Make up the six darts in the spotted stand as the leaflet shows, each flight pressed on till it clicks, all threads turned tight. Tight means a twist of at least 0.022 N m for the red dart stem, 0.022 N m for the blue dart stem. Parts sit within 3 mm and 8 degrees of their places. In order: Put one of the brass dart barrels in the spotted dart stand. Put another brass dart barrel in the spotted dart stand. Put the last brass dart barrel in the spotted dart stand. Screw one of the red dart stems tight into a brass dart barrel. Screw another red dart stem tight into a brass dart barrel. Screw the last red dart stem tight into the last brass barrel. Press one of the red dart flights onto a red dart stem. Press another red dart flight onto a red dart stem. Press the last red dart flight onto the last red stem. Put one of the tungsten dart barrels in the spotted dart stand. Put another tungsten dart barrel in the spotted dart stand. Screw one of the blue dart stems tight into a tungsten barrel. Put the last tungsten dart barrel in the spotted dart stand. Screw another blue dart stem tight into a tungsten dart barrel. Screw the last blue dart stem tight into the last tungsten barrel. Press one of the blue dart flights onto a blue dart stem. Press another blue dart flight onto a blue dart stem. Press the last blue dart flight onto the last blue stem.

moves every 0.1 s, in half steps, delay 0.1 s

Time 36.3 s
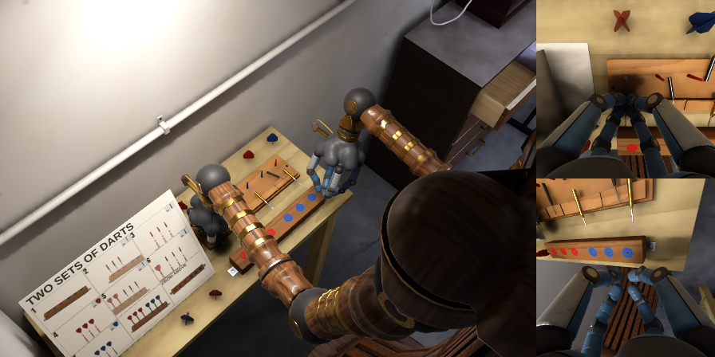C557 R553830455480592467598515485021t500479679i520500679m500520679r480500679e638767402 L474846429495600504501496600005t500514679i514501680m501489680r489501680e534763339

Lt500491496i487499494m499510493r510499493
Lt500490496i486499493m499511493r511499493
Lt500491496i486500493m499513493r513500493
Lt500491495i485500492m500514492r514500492
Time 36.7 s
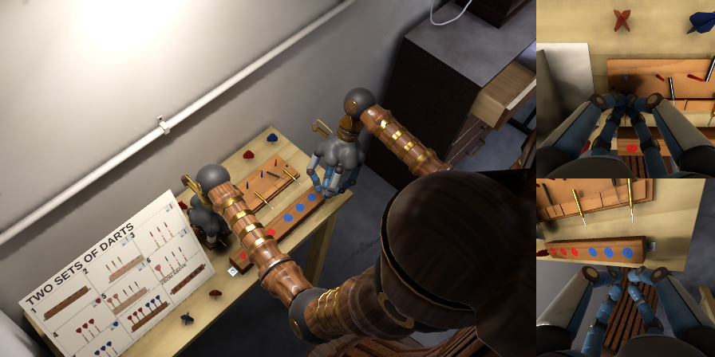C557 R553830455480592467598515485021t500479679i520500679m500520679r480500679e638767402 L473846429495600504501496600002t500510679i512500679m500489679r489500679e534763339

Li484500490m500515491r515500491
Lt500490494i483500490m500516490r516500490
Li482500489m500517490r517500490
L501504498t500489493i481501488m500518489r518500489
L501500498t500488493m500519489
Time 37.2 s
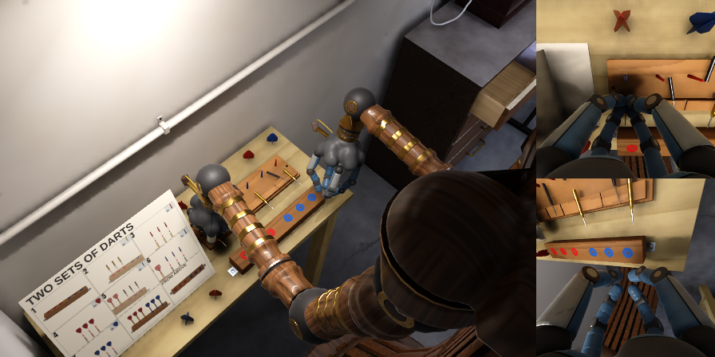C557 R553830455480592467598515485021t500479679i520500679m500520679r480500679e638767402 L474846429495600504501496600002t500510679i511500679m500489679r489500679e534763339

L501494498
L502488497
L502484497t500490494i483500490m499516490r516500490
L502480497t500492495i486500492m499513492r513500492
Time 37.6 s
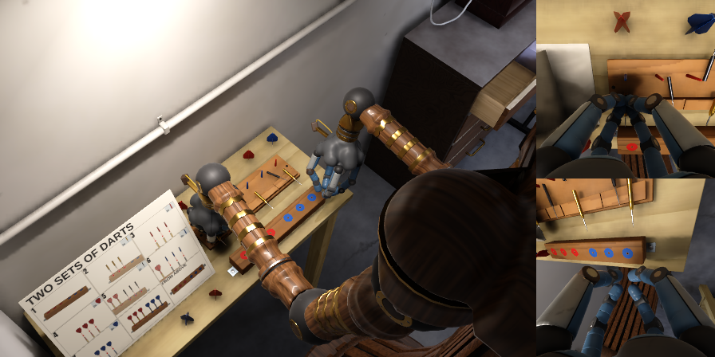C557 R553830456481592467598515485021t500479679i520500679m500520679r480500679e638768402 L473844429495600505501495600001t500511679i511500679m500490679r489501679e535763338

L502478497
L504474498
L507474500
L509476504
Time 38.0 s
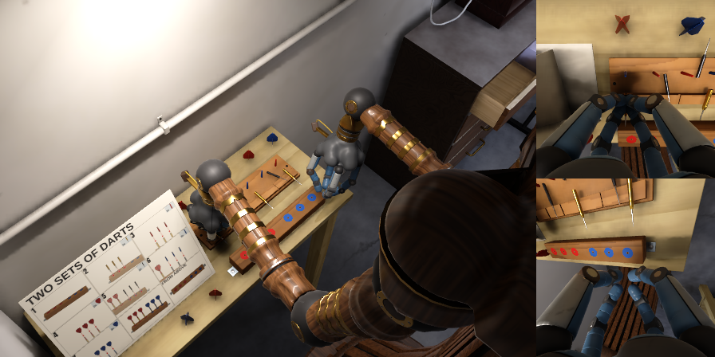C557 R553830455480592467598515485021t500479679i520500679m500520679r480500679e638767402 L474839428494600505501495600002t500511679i511500679m500490679r489501679e535763338

L508482506t500499500i497500499m500502499r502499499
L505490503t500496498i493500496m500507497r506499497
Lt500493496i488500493m500512494r511499494
Lt500491495i485500492m500514492r514500492
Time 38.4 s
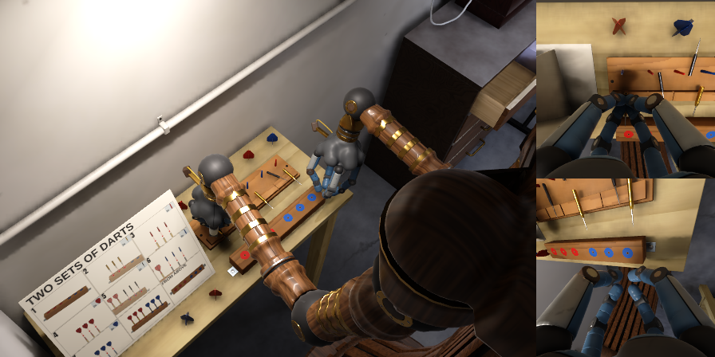C557 R553830455480592467598515485021t500479679i520500679m500520679r480500679e638767402 L475837429495600505501495600002t500511679i511500680m500489680r488500679e535763338

L501498498
hold
Li486500491
hold
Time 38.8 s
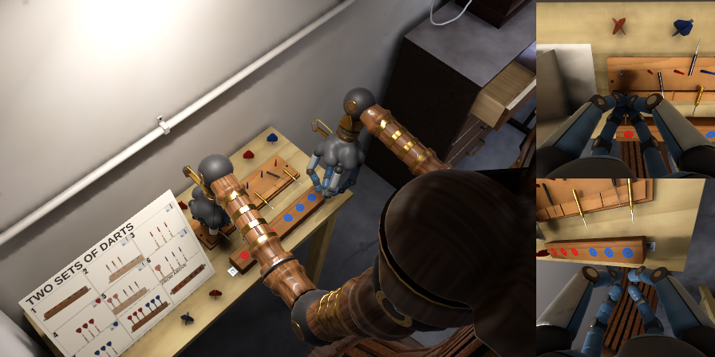C557 R553830455480592467598515485021t500479679i520500679m500520679r480500679e638767402 L475837429495600505501495600002t500511679i511500680m500489679r488501679e535763338

hold
L501500498
L500500500
hold
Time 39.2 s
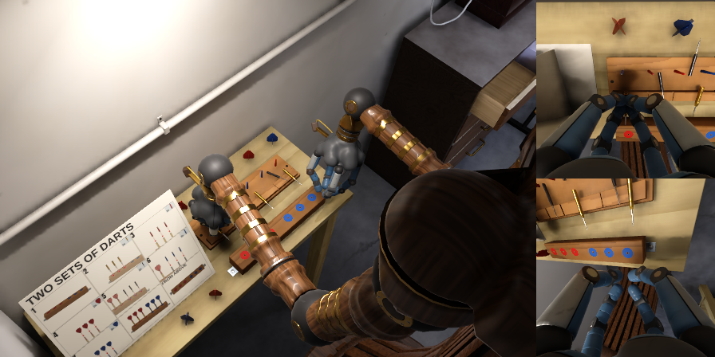C557 R553830455480592467598515485021t500479679i520500679m500520679r480500679e638767402 L475837430495600505501495600002t500511679i511500679m500490679r488501679e535763338

L501498498
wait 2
L503492495508500503500
L508486491519502508500
L513478485532504513500t500491494i485500491m500514491r515499491
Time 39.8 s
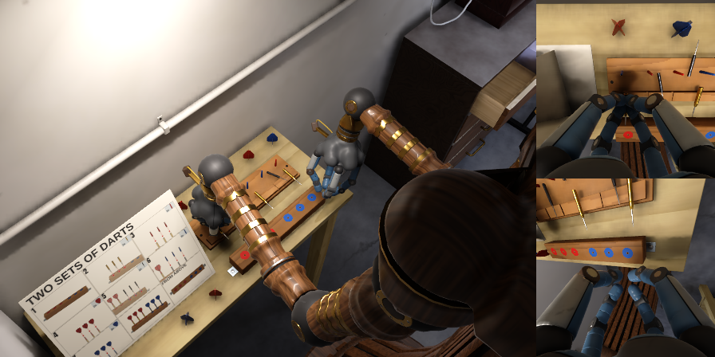C557 R553830456481592467598515485021t500479679i520500679m500520679r480500679e638767402 L475836430493599509501491600002t500511679i511500679m500490679r488501679e539765334

L516468480545504519500t500490494i483500490m500516490r516499490
L520466478551504525500t500488493i481500489m500518489r518499489
L523468477550504530500i480500488m500519488r519499488
L524474475548504533500
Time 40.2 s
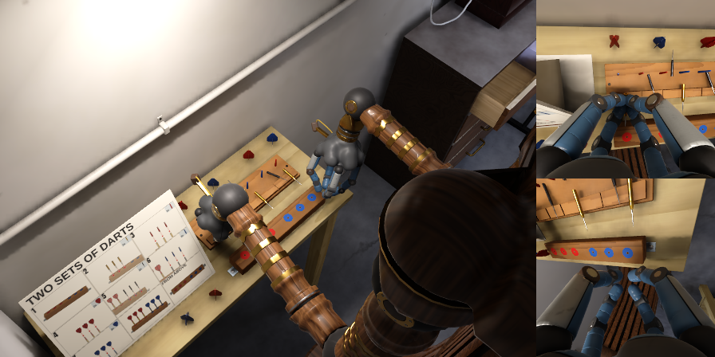C557 R553830455480592467598515485021t500479679i520500679m500520679r480500679e638767402 L479828426478587545509456590002t500511679i511500680m501490679r489501679e559767312

L525482474545504536500
L528488473543504537500
L532492471540500537500
L534498468535496537500
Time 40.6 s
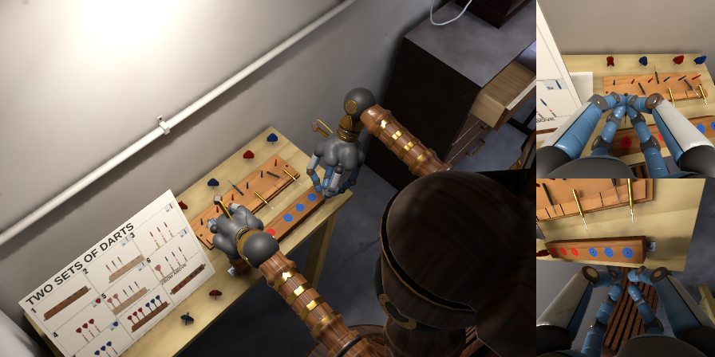C557 R553830455480592467598515485021t500479679i520500679m500520679r480500679e638767403 L483825422462564566523437574002t500511679i511500680m501490679r489501679e577763294

L538504466534494536500
L538506466535492534500
L538506466536490532500
L538510466534488531500
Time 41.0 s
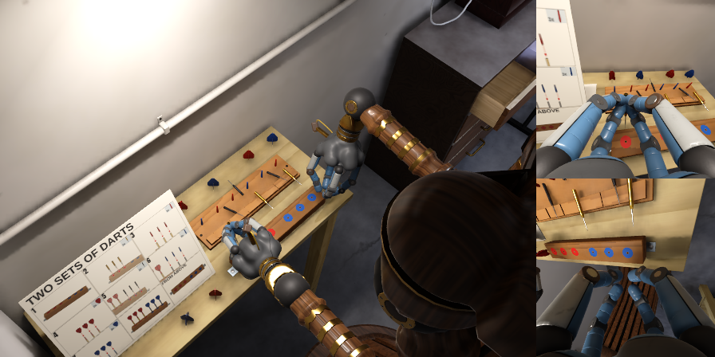C557 R553830455480592467598515485021t500479679i520500679m500520679r480500679e637767403 L490824416446534577537428558001t500511679i511500680m501490679r489501679e585759283

L537516467532488534500e511500512
L535520473525490534500
L529520479517492531500
L517520485511494522500
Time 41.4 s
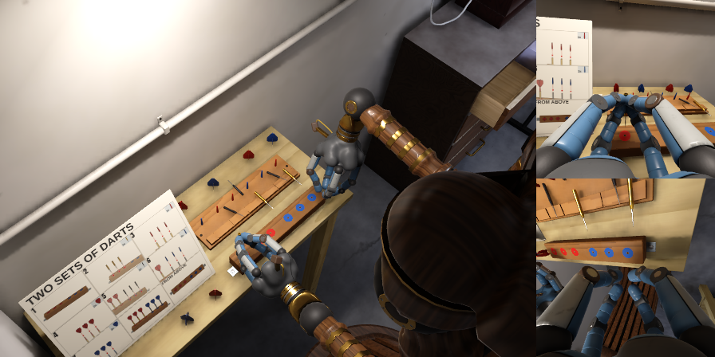C557 R553830455481592467598515485021t500479679i520500679m500520679r480500679e637767403 L497826409435504576550427547001t500511679i511500680m501490679r489501679e586760287

L510522492
L503516495t500490494i483500490m499516490r516499491
Lt500492495i486500491m499513492r513499492
L501502498
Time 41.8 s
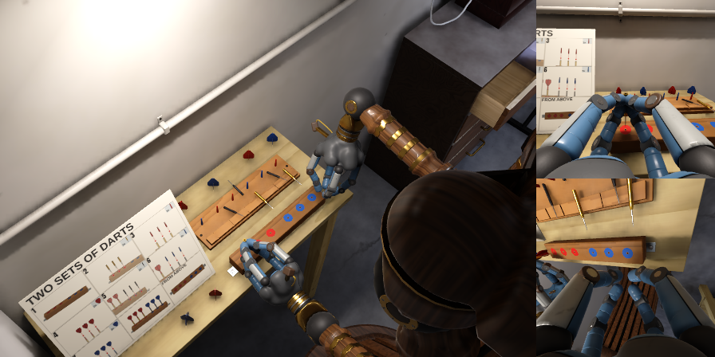C557 R553830455481592467598515485021t500479679i520500679m500520679r480500679e637767403 L499830408434497575554429545002t500511679i511500680m501490679r489501679e584761290

hold
Li486500492
hold
hold
L502502497502498501500
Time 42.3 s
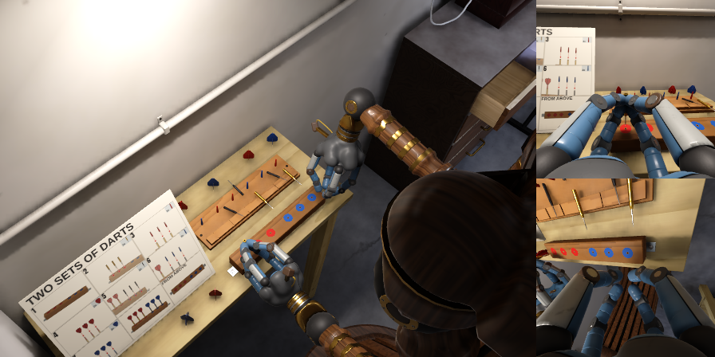C557 R553830455480592467598515485021t500479679i520500679m500520679r480500679e637767403 L499830408434497575554429545002t500511678i511500679m501490679r489501679e584761290

L504504498505498503500
L503504499
hold
hold
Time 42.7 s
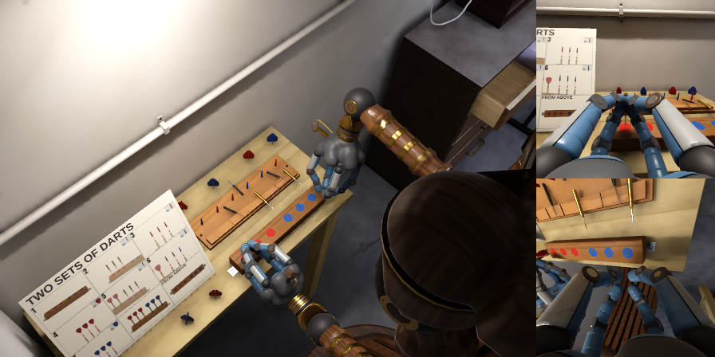C557 R553830455480592467598515485021t500479679i520500679m500520679r480500679e637767403 L499831408433494574555429544002t500511678i511500679m501490679r489501679e583762291

hold
L499502497503500499500
L498504499
L498504499502502501500
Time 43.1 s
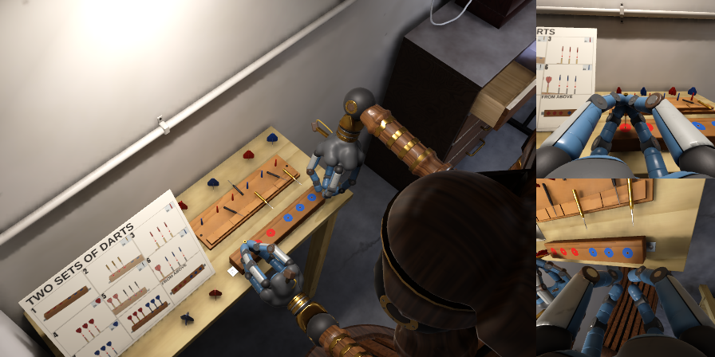C557 R553830455480592467598515485021t500479679i520500679m500520679r480500679e637767403 L499832408433494574555428543002t500511678i511500679m501490679r489501679e582762292

L501504498
L501504498
L501504498
L501506498
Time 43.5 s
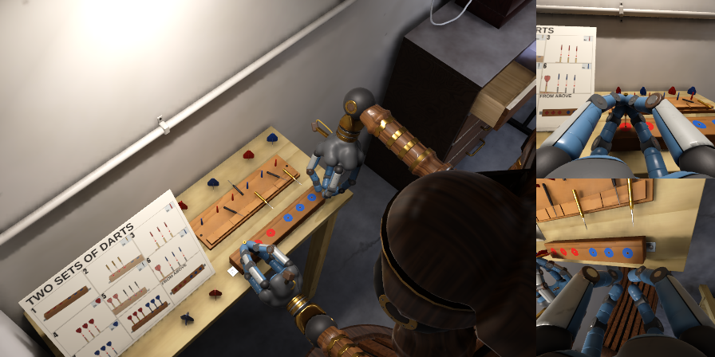C557 R553830455480592467598515485021t500479679i520500679m500520679r480500679e637767403 L499833408434493575555428542002t500511678i511500679m501490679r489501679e581762293

L501506498
hold
hold
hold
L501506498
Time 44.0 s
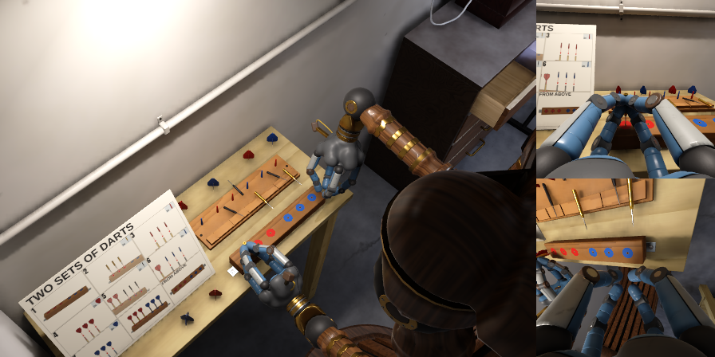C557 R553830455480592467598515485021t500479679i520500679m500520679r480500679e637767403 L499834408434493575555428542002t500511678i511500679m501490679r489501679e580763293

L501514498
L501516498
L501516498
L501512498
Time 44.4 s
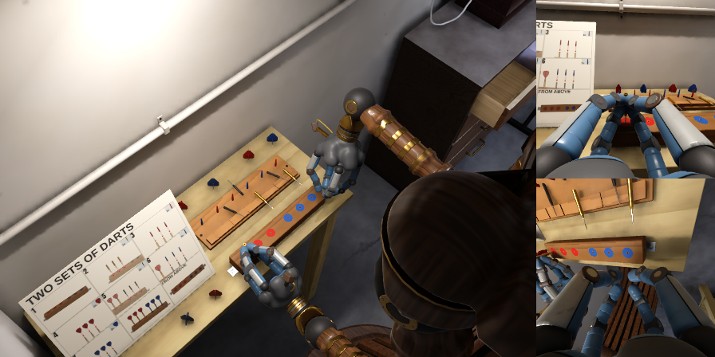C557 R553830455480592467598515485021t500479679i520500679m500520679r480500679e637767403 L499837408434493575555428542002t500511678i511500679m501490679r489501679e578763295

L500504500
L501502498
hold
hold
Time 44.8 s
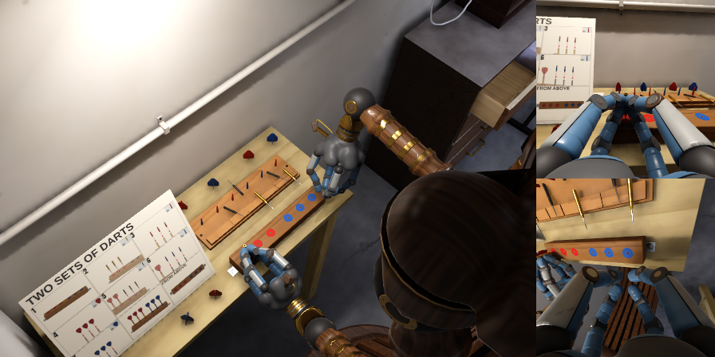C557 R553830455480592467598515485021t500479679i520500679m500520679r480500679e637767403 L499838408434493575555428542002t500511678i511500679m501490679r489501679e578764296

hold
Lt500493496i487500493m499512493r512499493
L501498498t500498498i494500496m499505496r505499496
Lt500503500i502500499m499497499r498499499
L501498498t500505500i505500499m500494500r495499500
hold
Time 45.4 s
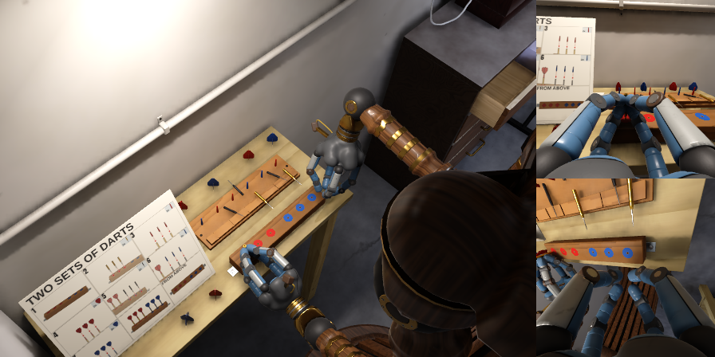C557 R553830455480592467598515485021t500479679i520500679m500520679r480500679e637767403 L499838408434493575555428542008t500514678i513500678m500487678r486500678e578764296

hold
L501498498
L501496498m499497501
L499496497
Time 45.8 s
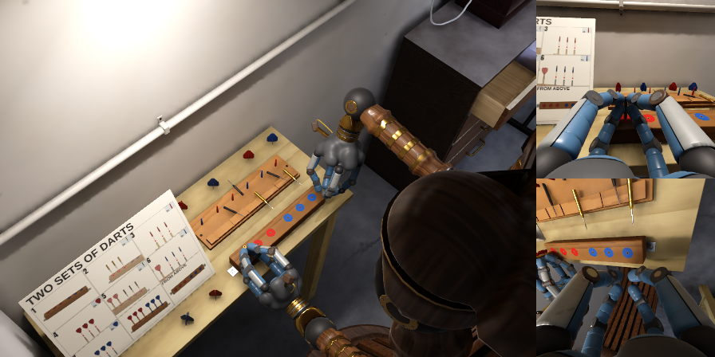C557 R553830455480592467598515485021t500479679i520500679m500520679r480500679e637767403 L499837408434493575555428543012t500516678i516500678m500484679r484500679e578763295

Li500500501m499498501
L501498498
hold
hold
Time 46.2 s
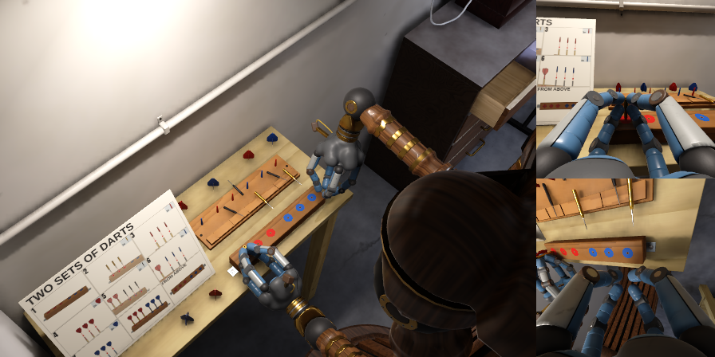C557 R553830455480592467598515485021t500479679i520500679m500520679r480500679e637767403 L499837408434493575555428543014t500516678i516500679m500483679r484500679e578763295

L510496490t500504500i504500499m500495500r496500500
L520494482501500498500m500494500
L525486485502502487500m500497500
L524476497501506474500i502500501
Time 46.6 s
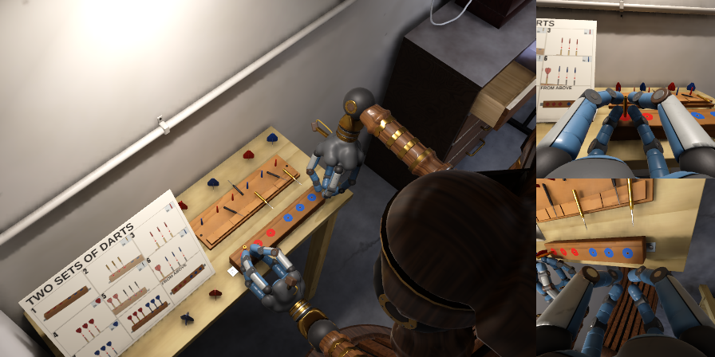C557 R553830455481592467598515485021t500479679i520500679m500520679r480500679e637767403 L502836405434496575552426542022t500520678i520500678m500478679r480500679e582762291

L514472522498508457500m500501500
L504476547496510446500
L499480558487514452500
L499486558475518463500
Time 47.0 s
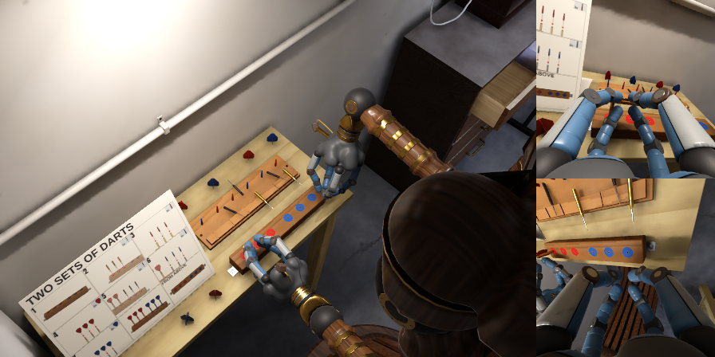C557 R553830455480592467598515485021t500479679i520500679m500520679r480500679e637767403 L504832414443521579528414543021t500520678i521500679m500479679r480500679e586759283

L497488557470518469500
L497490557468520473500
L499492558466520472500e469520542
L500494556469516464500e456524557
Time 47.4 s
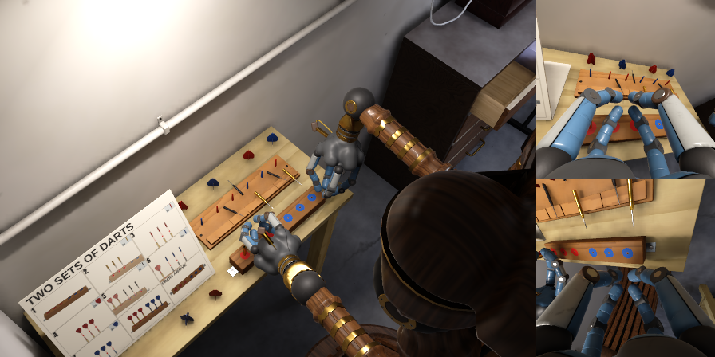C557 R553830455480592467598515485021t500479679i520500679m500520679r480500679e637767403 L504831427462551577517422560021t500520678i521500679m500479679r480500679e583761290

L497496557470508455500e445526572
L496496555470504455500
L497496554467504460500
L498496552462504464500
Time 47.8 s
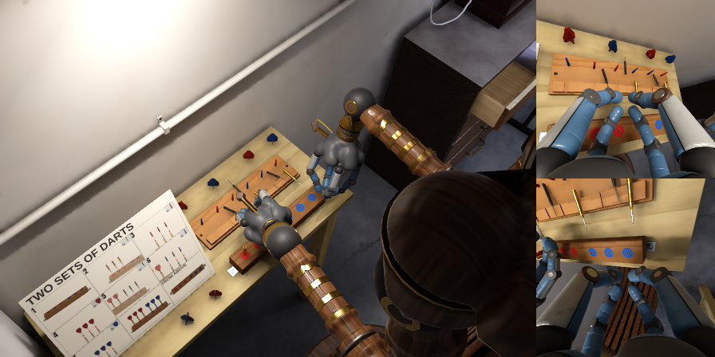C557 R553830456481592467598515485021t500479679i520500679m500520679r480500679e637767403 L505831439485575564498435576021t500520678i521500679m500479679r480500679e570766306

L497496549460506470500
L497498549459508479500
L499500548457508485500
L499502548455508491500
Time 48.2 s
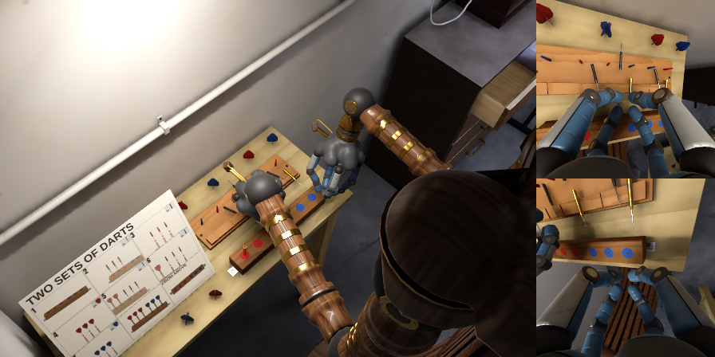C557 R553830455481592467598515485021t500479679i520500679m500520679r480500679e638767402 L505832449501593538493462592021t500520678i521500679m500479679r480500679e547767327

L499506548453510497500e411464628
L500508549454510500500e433452639
L507512546460508501500
L504516537469506503500
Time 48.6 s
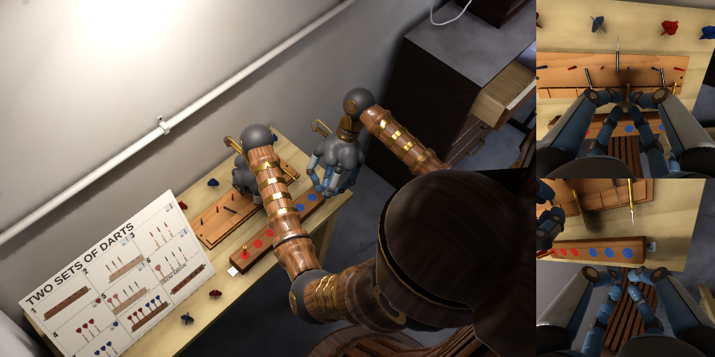C557 R553830456481592467598515485021t500479679i520500679m500520679r480500679e638767402 L505836460502600503499497600021t500520678i521500679m500479679r480500679e532758354

L501520516483504500500
L501516503
R501498496 L501510496
L501502496
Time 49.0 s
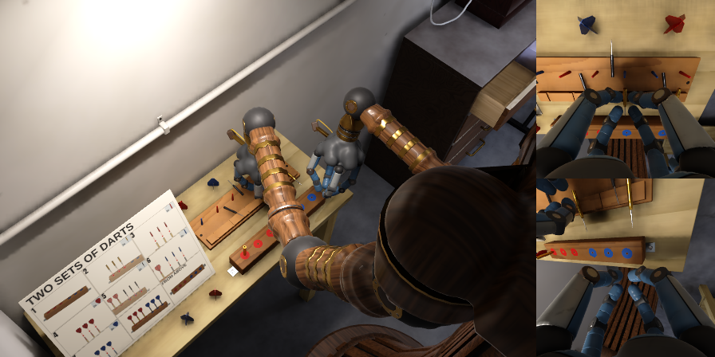C557 R553830455480592467598515485021t500479679i520500679m500520679r480500679e638767402 L505839461502600498501502600021t500520678i521500679m500479679r480500679e529753362

hold
hold
hold
L501504496504500505500
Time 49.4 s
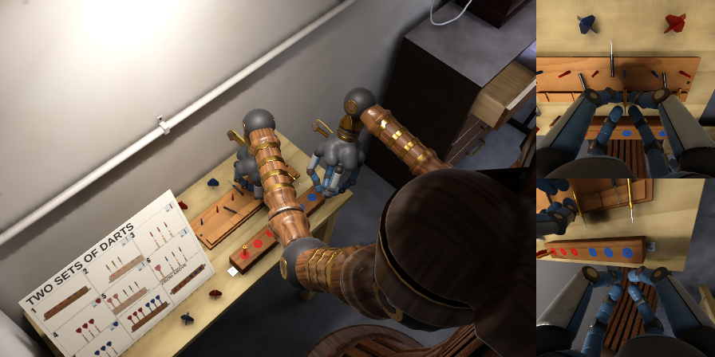C557 R553830456480592467598515485021t500479679i520500679m500520679r480500679e638767402 L505839461502600498501502600021t500520678i521500679m500479679r480500679e529754362

L503510492509500508500
L505518489510500510500
L504520491509500508500
L502522494505502506500
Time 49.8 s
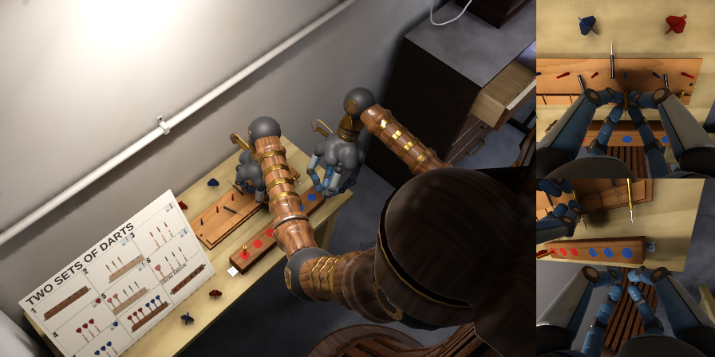C557 R553830455480592467598515485021t500479679i520500679m500520679r480500679e638767402 L506843460496600504501496600021t500520678i521500679m500479679r480500679e533757356

L498520499
L498518499
L500512500
hold
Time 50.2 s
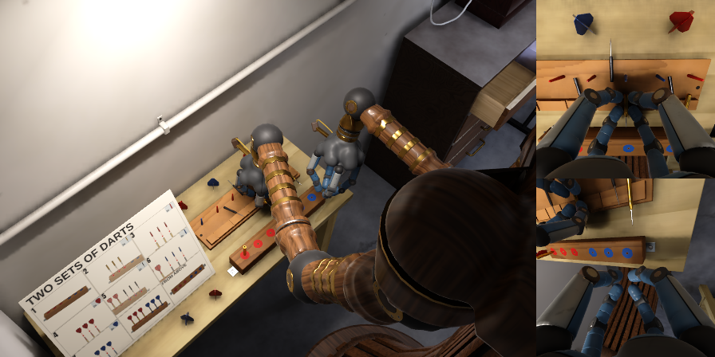C557 R553830456480592467598515485021t500479679i520500679m500520679r480500679e638767402 L505846460495600505502495600021t500520678i521500679m500480679r480500678e533757357

hold
Lt500498500i497500499m500502500r502501500
Lt500496500i494500499m500504500r504500500
Li495500500
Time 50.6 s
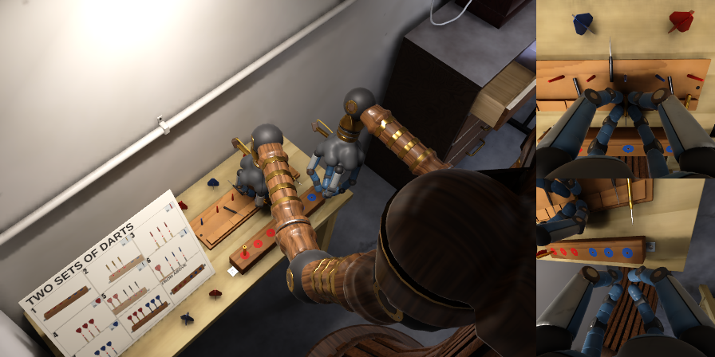C557 R553830456480592467598515485021t500479679i520500679m500520679r480500679e638767402 L505846460495600505502495600017t500518678i518500679m500482678r482500678e533757357

Lt500496500i496500500m500504500r504500500
Lt500496500i495500500m500504500r504500500
Lt500496501i495500500m500504501r504500501
Lt500496501i495500500m500504501r504500501
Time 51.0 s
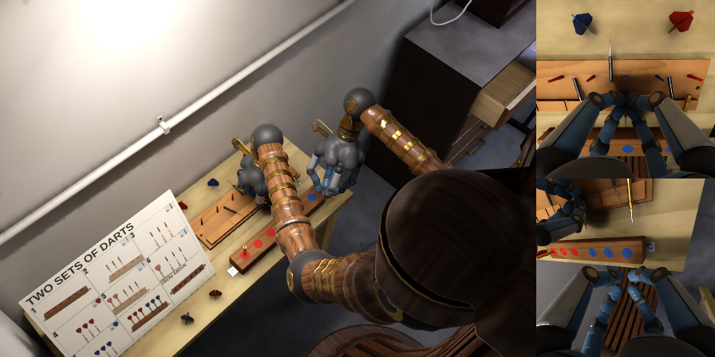C557 R553830456480592467598515485021t500479679i520500679m500520679r480500679e638767402 L505846460495600505502495600007t500513679i513500680m500486679r486500679e533757357

Lt500495500i500500499m500505500r505500500
Lt500493499m500507499r507500499
Lt500496497i494500497m500505497r505500497
Lt500494495i488500495m499509494r509500494
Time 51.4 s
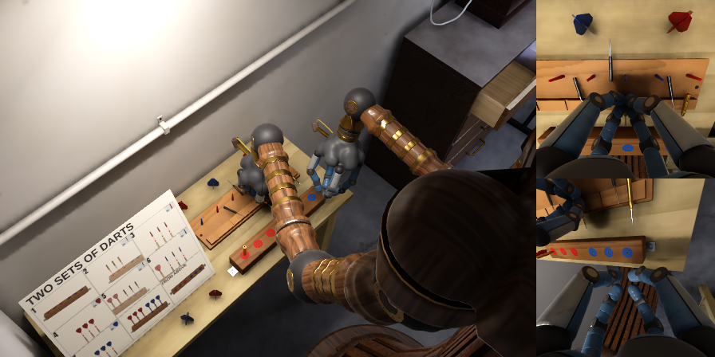C557 R553830455480592467598515485021t500479679i520500679m500520679r480500679e638767402 L506846460495600505502495600002t500510680i514500679m501488680r488500680e533757357

hold
Lt500494497m499509495r510500495
Lt500493497i488501494m500511494r511500494
Lt500492496i487501493m500512493r512500493
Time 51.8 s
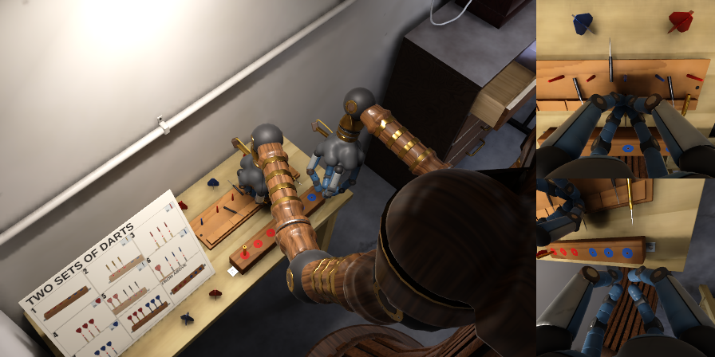C557 R553830456480592467598515485021t500479679i520500679m500520679r480500679e638767402 L505846460495600505502495600002t500510679i512499680m500489679r488500679e533757357

Lt500492495i486501492m500513492r513500492
Lt500491495i485501491m500514492r514500492
Lt500490494i483501490m499515491r516500491
Li482501489m499516490r517500490
Lt500488493i481501488m499518489r518500489
L499500497i480501488m499519489r519500489
L499494497r519500488
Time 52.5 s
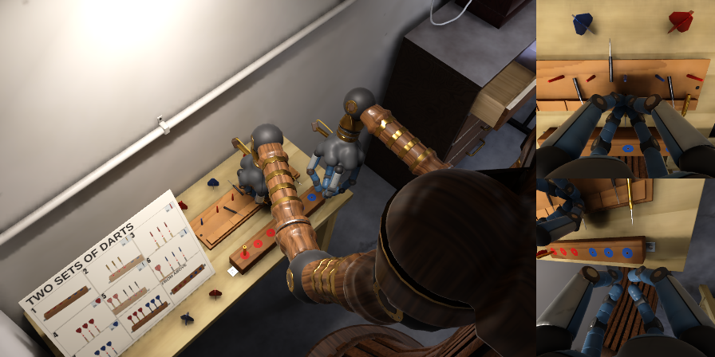C557 R553830456480592467598515485021t500479679i520500679m500520679r480500679e638767402 L505846460495600505502495600001t500510679i511499680m501489679r489500679e533757357

L499490497
L501486498
L502480497t500487492
L501476496
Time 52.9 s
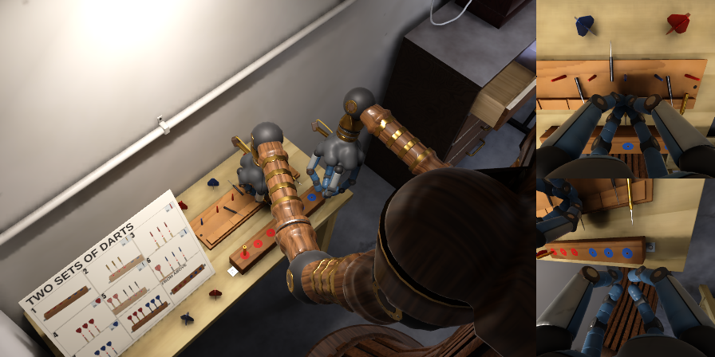C557 R553830456480592467598515485021t500479679i520500679m500520679r480500679e638767402 L505843460495600505502495600001t500510679i511500680m501489679r489500679e533757356

L500474493
L498472492
L496476492
L494482491
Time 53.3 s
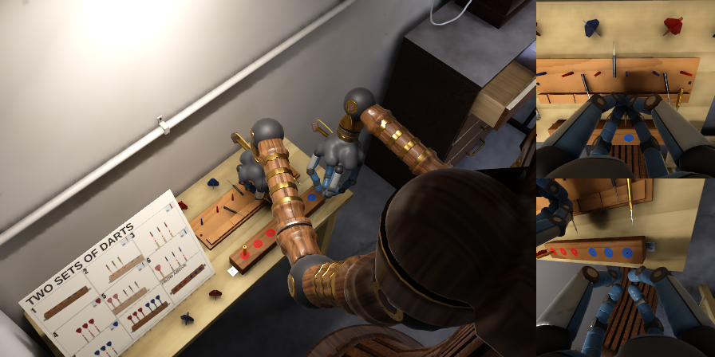C557 R553830456480592467598515485021t500479679i520500679m500520679r480500679e638767402 L505838459495600505501495600001t500510679i511500680m501489679r489500679e533758354

L497490493
hold
hold
L500494493507500500500
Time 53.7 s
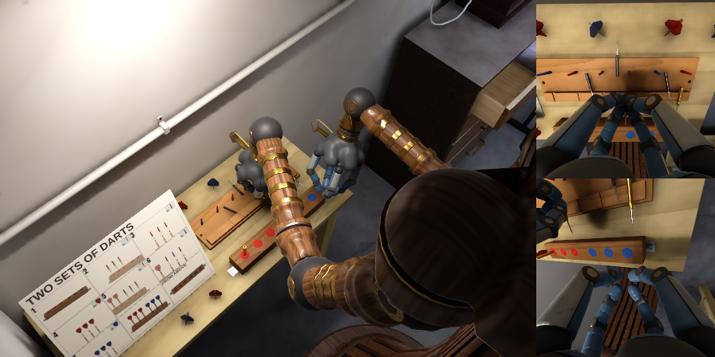C557 R553830456480592467598515485021t500479679i520500679m500520679r480500679e638767402 L504837459495600505502495600001t500510679i511500680m501489679r489500679e534758354

L500486486517500500500
L502476477533502498500
L504466469544504499500
L503464463551504504500
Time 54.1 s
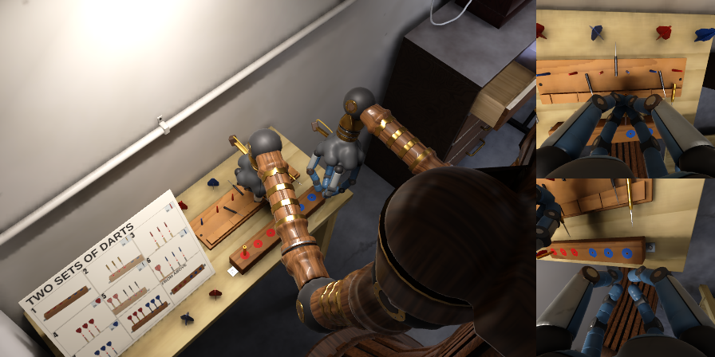C557 R553830456480592466598515485021t500479679i520500679m500520679r480500679e638767402 L505832455496596527503473596001t500510679i511500680m501489679r489500679e541764337

L503468463553504508500
L505474462551506514500
L505480457551506521500
L506486456549504527500e598494400
